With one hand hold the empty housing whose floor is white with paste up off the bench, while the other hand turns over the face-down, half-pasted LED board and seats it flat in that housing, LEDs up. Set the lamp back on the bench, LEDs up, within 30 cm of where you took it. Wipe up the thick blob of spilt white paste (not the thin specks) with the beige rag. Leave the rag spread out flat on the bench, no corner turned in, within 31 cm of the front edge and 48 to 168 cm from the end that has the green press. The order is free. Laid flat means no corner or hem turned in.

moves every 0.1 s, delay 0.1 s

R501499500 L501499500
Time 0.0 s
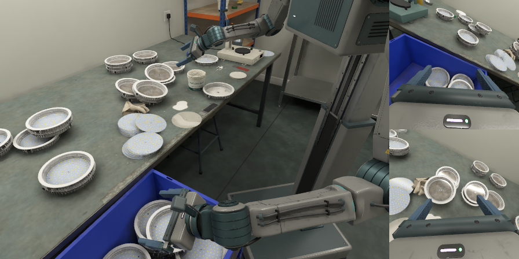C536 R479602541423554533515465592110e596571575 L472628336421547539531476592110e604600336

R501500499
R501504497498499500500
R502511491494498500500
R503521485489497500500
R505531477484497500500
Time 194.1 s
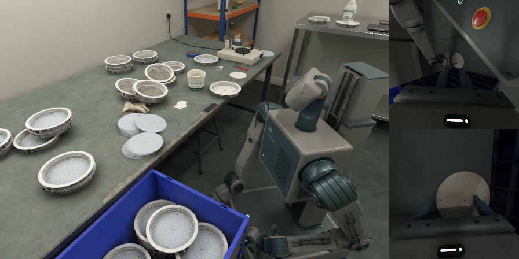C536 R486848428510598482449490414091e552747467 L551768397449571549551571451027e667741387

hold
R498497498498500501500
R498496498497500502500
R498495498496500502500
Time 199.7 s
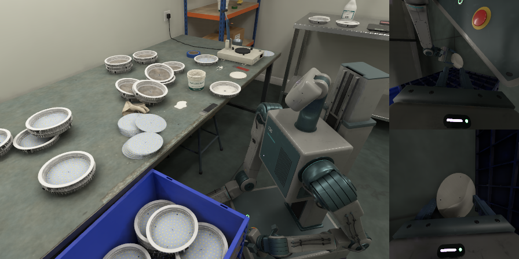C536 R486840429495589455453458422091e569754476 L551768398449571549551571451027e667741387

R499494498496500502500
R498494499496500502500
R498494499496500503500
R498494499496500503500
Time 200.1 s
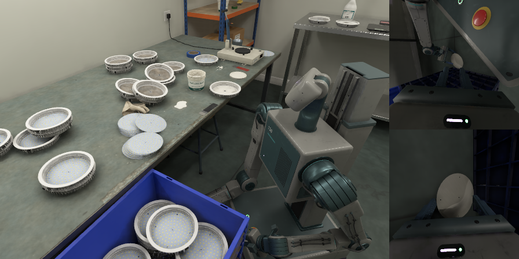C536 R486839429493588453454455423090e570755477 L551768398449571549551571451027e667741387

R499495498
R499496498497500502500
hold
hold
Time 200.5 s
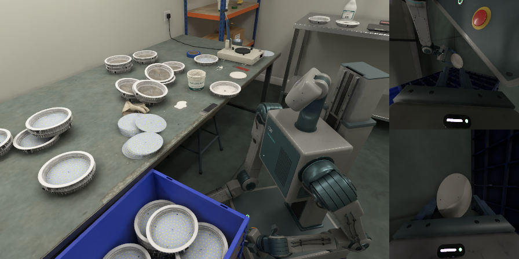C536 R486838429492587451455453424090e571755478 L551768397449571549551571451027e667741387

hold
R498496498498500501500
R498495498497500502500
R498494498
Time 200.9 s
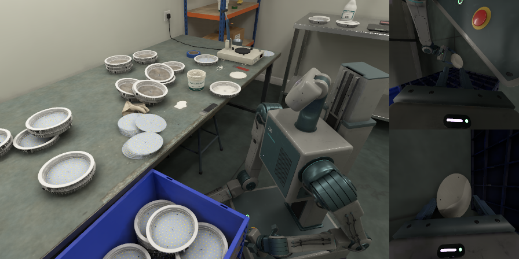C536 R486838429491586450455452425090e571755478 L551768398449571549551571451027e667741387

R499494498496500502500
R499494498496500502500
R499494498496500502500
R498494498496500503500
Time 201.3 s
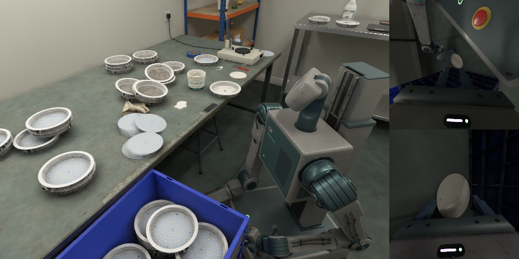C536 R486836429490585448456449426090e572756479 L551768398449571549551571451027e667741387

R498494498
R499494498496500503500
R499494498
R499496498497500502500
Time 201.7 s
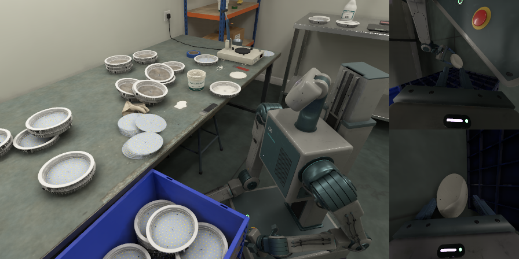C536 R486835429489583445457446427090e574756480 L551768398449571549551571451027e667741387

hold
hold
hold
R498496498498500501500
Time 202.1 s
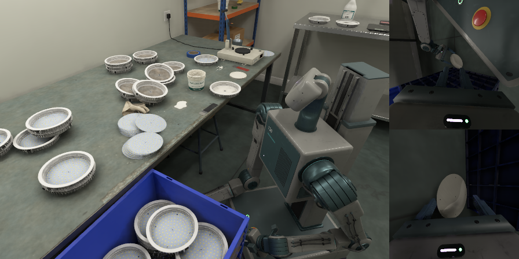C536 R486834429488582444457445428090e574756480 L551768398449571549551571451027e667741387

R498495498497500501500
R498494498496499502500
R498494498496499502500
R499494498496499502500
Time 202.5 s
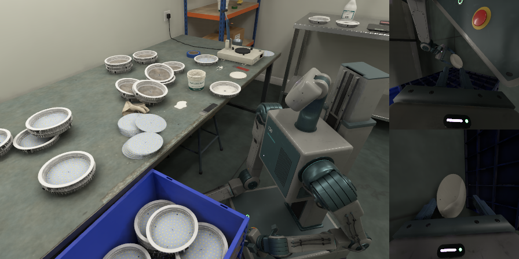C536 R486834429488581443458444429090e574756481 L551768398449571549551571451027e667741387

R499494497496499502500
R499494497496499502500
R499494499
R499494500497499501500
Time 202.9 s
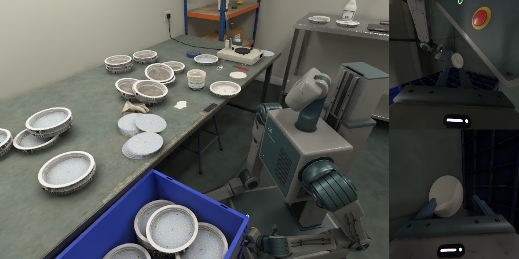C536 R486832428487579440459440431089e575756481 L551768397449571549551571451027e667741387

R500494500497499501500
R500496500
hold
hold
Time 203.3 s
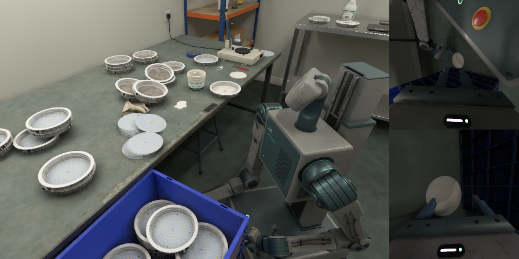C536 R486831428487577437461438432089e575756482 L551768398449571549551571451027e667741387

hold
R500501500502500499500
R501505501505500498500
R501510501509500495500
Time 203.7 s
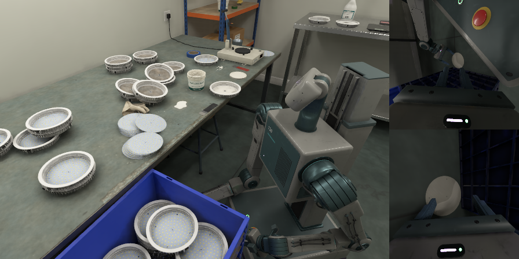C536 R485831428487577437461438432089e575756482 L551768398449571549551571451027e667741387

R501515501513501493500
R501518501516501491500
R502521502519501490500
R502521502520501489500
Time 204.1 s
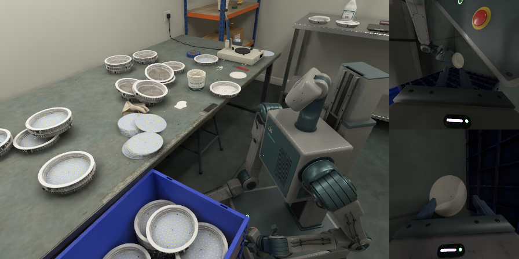C536 R486835428492584447457449426089e572755479 L551768398449571549551571451027e667741387

R502521502520501489500
R501520503520501490500
R502519502519500490500
R501517502517500491500
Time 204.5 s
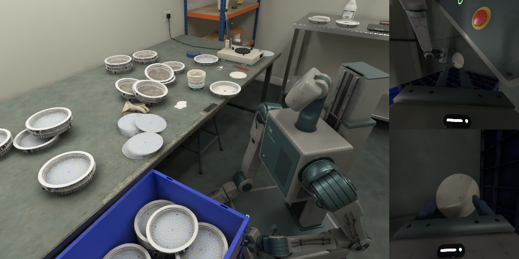C536 R486843429502594466451472417089e563752472 L551768398449571549551571451027e667741387

R501514501514500492500
R500511499511500494500
R499509498508500496500
R498507498505500498500
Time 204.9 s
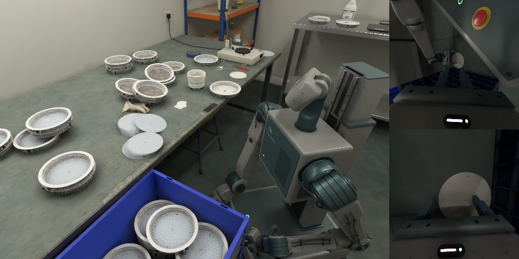C536 R487848429511598483449491414089e553748467 L551768397449571549551571451027e667741387

R498505498503500498500
R499503498
hold
hold
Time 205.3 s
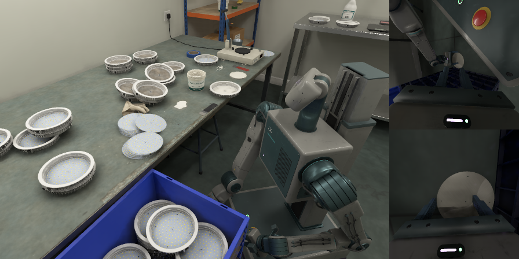C536 R486850428513598488449496414089e547744465 L551768397449571549551571451027e667741387

hold
R500499500
hold
hold
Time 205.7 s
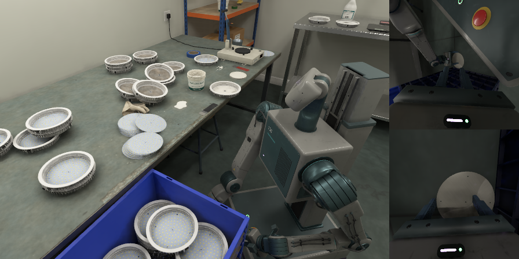C536 R486851428514598488449496414089e546744465 L551768397449571549551571451027e667741387

R499499499
hold
R498499498499500501500
R499499497
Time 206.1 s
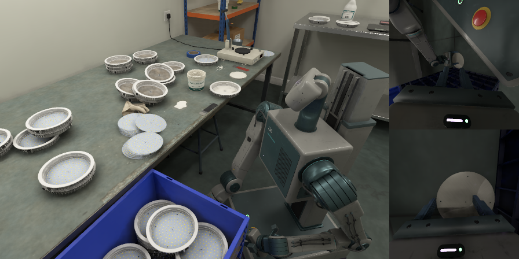C536 R486851428514598488449497414089e546744465 L551768397449571549551571451027e667741387

hold
R499499498
hold
hold
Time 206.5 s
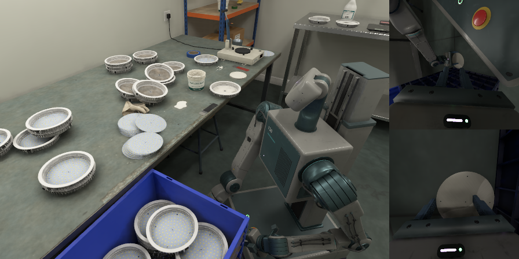C536 R486851428513598488449496414090e546744465 L551768398449571549551571451027e667741387

R499500498
R499501499
R499502499
L500499501
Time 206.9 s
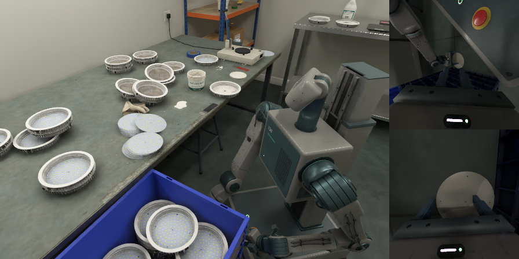C536 R486851428514598488449497414091e545743465 L551768397449571549551571451027e667741387

R499502499499500501500
hold
hold
hold
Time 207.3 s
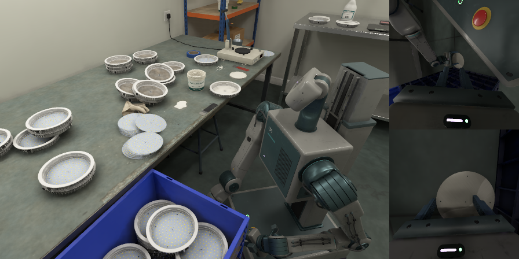C536 R486851428514598489449498414090e544743464 L551768398449571549551571451027e667741388

R499500498
R499498498
R499497498
R499496497
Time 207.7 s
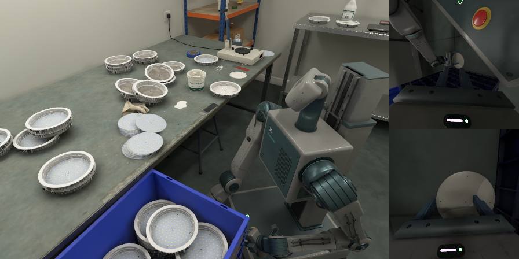C536 R486851428514598489449498414090e545743464 L551768398449571549551571451027e667741388

hold
hold
hold
R498497498
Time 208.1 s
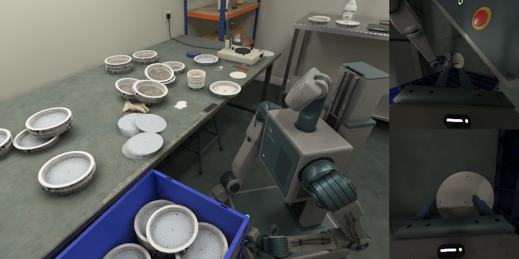C536 R486850428513598488449497414091e546744465 L551768398449571549551571451027e667741388

R498496498498500501500
R498495498497500502500
R499495498
hold
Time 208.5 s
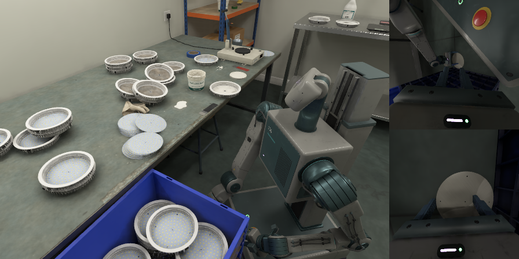C536 R486850428513598487449496414091e547744465 L551768398449571549551571451027e667741388

hold
hold
hold
R498497498498500501500
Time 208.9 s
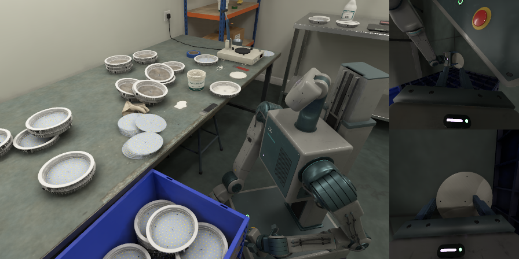C536 R486849428512598486449494414090e548745465 L551768398449571549551571451027e667741388

R498496498497500502500
R498495498
R499495498497500503500
R498495498496500503500
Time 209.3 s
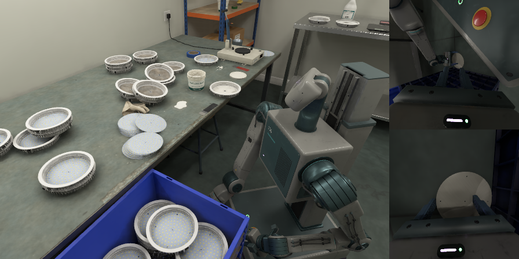C536 R486849428512598485449493414090e550746466 L551768398449571549551571451027e667741388

hold
hold
R499497498
hold
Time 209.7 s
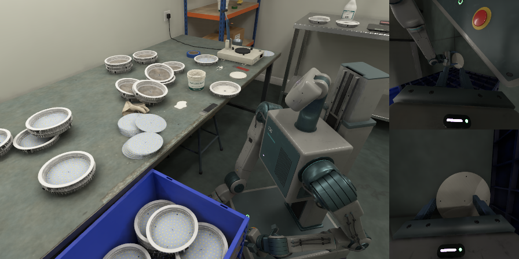C536 R486848428510598482449490415091e552747467 L551768398449571549551571451027e667741388

hold
hold
R498497498498499502500
R498496498497499502500
